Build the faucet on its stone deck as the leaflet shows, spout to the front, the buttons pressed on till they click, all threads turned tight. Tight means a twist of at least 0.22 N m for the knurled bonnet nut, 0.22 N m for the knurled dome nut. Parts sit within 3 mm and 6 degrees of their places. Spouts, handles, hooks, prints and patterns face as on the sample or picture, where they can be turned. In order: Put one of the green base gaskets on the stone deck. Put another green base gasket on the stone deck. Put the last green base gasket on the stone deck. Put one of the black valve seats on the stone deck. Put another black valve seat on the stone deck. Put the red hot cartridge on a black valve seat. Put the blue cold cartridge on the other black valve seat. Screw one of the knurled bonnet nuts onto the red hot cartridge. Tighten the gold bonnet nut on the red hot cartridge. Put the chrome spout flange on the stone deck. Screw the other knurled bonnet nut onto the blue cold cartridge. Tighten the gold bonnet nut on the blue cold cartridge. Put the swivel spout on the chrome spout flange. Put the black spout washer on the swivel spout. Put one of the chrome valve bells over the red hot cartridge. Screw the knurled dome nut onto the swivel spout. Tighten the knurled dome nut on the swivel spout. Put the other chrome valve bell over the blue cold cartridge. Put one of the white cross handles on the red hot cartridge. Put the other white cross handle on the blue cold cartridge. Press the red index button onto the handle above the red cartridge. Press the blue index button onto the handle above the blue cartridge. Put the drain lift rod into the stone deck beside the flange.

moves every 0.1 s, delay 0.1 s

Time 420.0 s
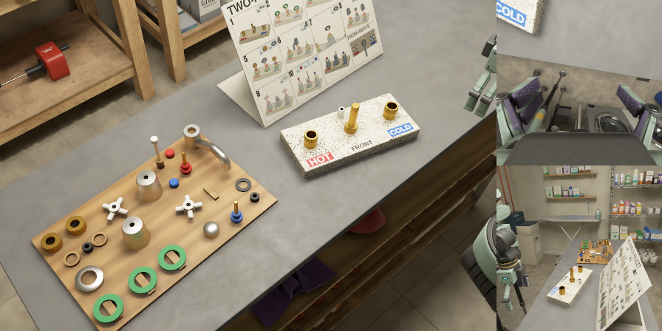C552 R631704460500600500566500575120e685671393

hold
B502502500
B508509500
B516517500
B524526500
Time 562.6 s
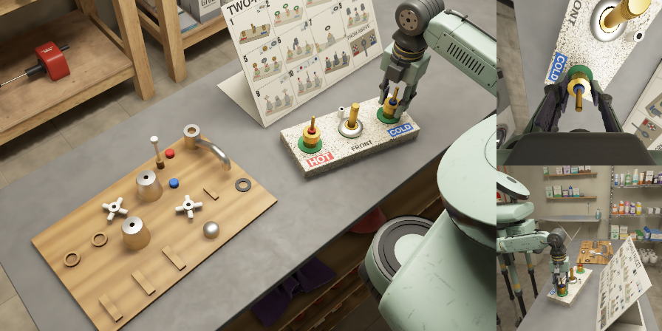C552 R582714465500600500432500573037e636669394

R501500499500552500500
R501500499500552500500e500498498
R501500499500552500500e501504500
R500500499500553500500
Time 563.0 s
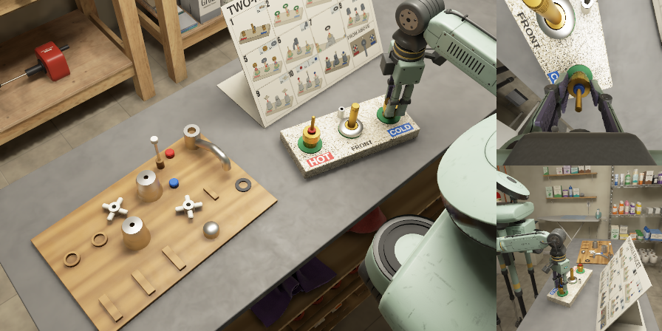C552 R582714465500600500511500599037e636669394

R500500499500552500500e502503500
R500500499500552500500
R500500499500552500500e501502500
R500500499500553500500e501502500
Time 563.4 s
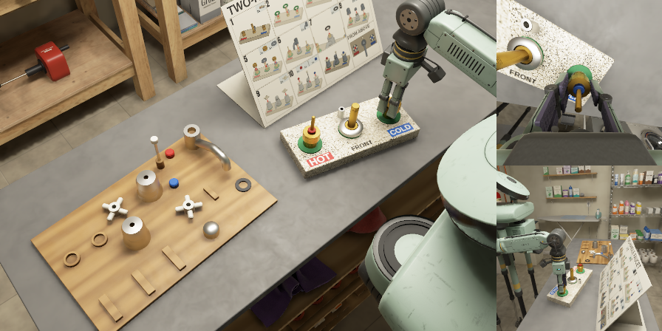C552 R582714465500600500576500565037e636669394

R500500499500553500500
R500500499500553499500e501502500
R500500499500552499500
R500500499500553499500e500500500
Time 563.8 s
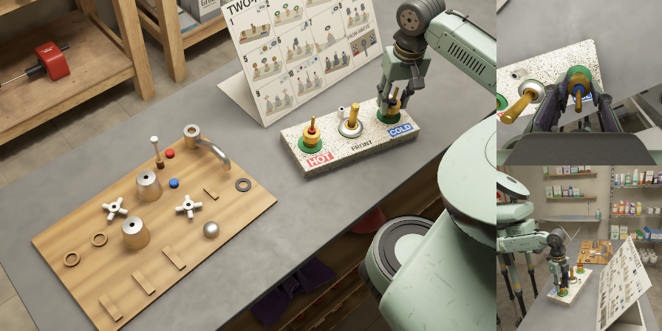C552 R582714465500600500600500503037e636669394

R500500499500552499500
R500500499500552499500e499497499
R500500499500553500500e500503502
R500500499500551500500
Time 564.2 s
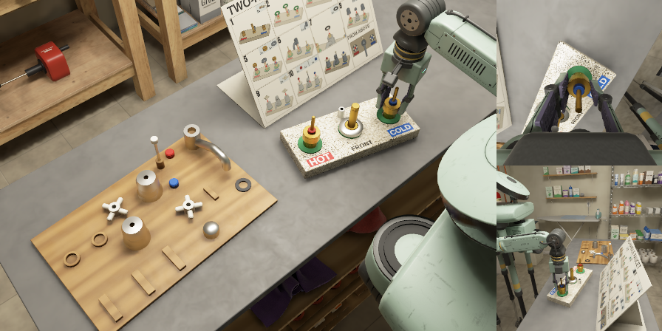C552 R582714465500600500574500432037e636668394

R500500499499552500500e500502502
R500500500500550500500
R501500500500533500500
hold
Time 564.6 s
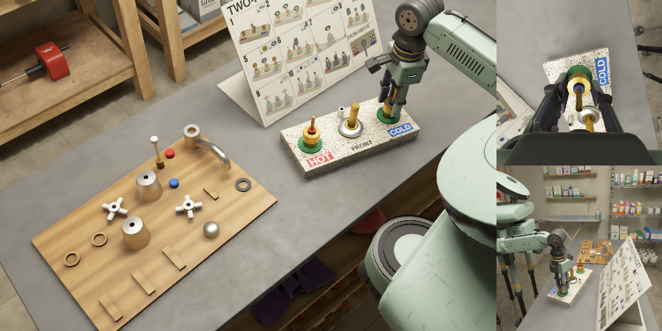C552 R582714465500600500511500401038e636669394

hold
hold
R501499500500502500513
hold
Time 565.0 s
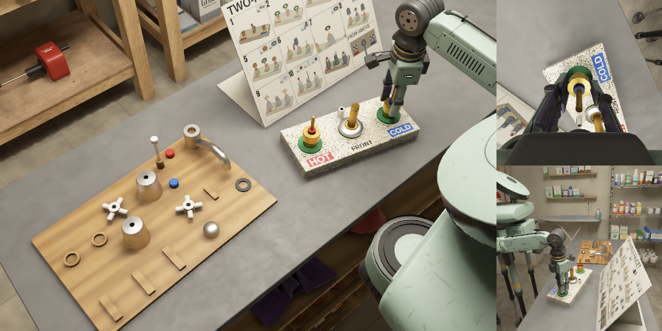C552 R582714465500600500500500400037e636668394

hold
R500499500500498500500
R499499500500487500500
R499500500500476500500
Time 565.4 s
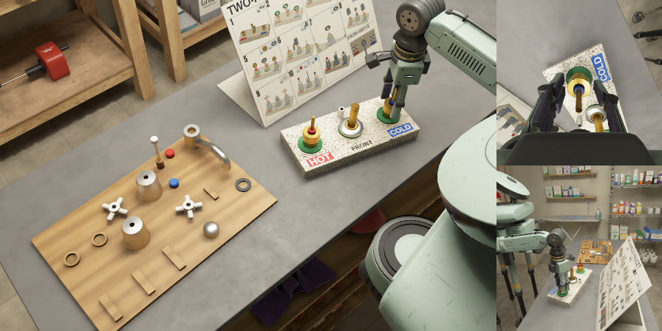C552 R582714465500600500500500400050e636668394

R500501500500470500500
R500501500499471500500
R500500500499481500500
R500500500500493500500
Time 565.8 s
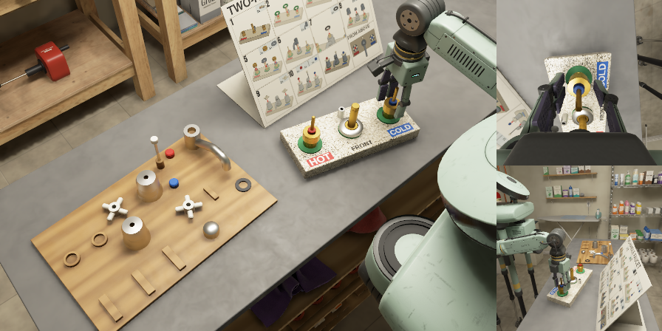C552 R582714465500600500537500407050e637673396

hold
hold
R499490500500499500500
R497479500500497500500e494488501
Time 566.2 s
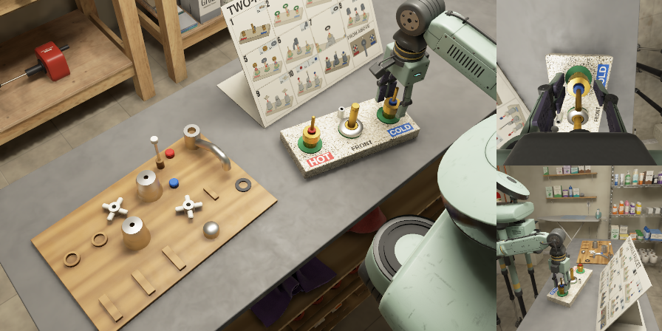C552 R582714465500600500543500410050e637673396

R490470499500491500500e490484504
R481467497500486500500
R472470496500483500500
R465474495500481500510
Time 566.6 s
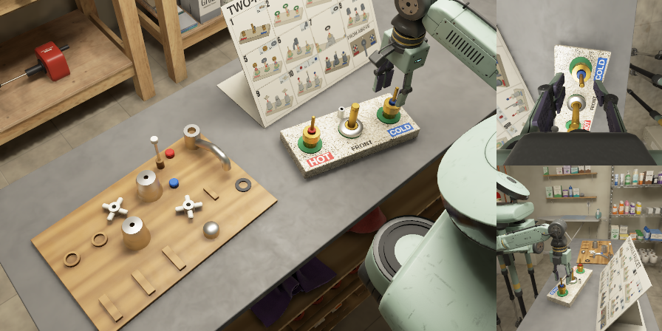C552 R578703464500600500553500415050e633668398

R461480495500481500500e480496522
R458484494500481500500
R457489494500481500500
R456491494500481500500
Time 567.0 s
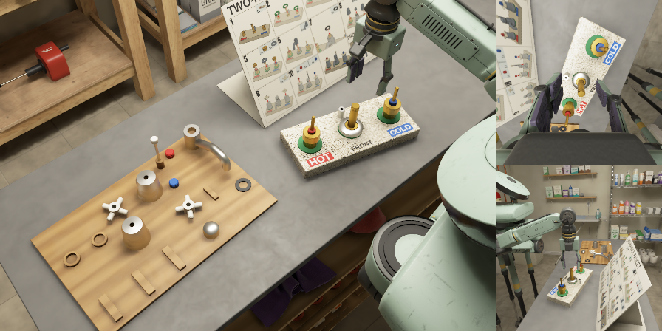C552 R559693461500600500577500436060e622665409

R456494494500481500500
R455496494500481500500e472503524
R456498494500482500500e471501521
R455500494500481501500e471495517
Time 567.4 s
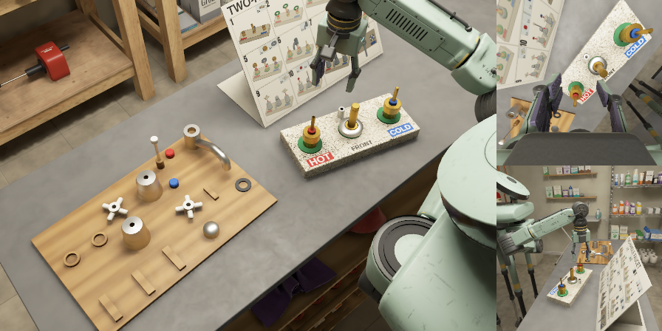C552 R543690459501600500590500457060e613665416

R454501494500480501500e470494515
R455502494500481500500e468498516
R456503494500481500500e467501516
R455504493500481500500e465502515
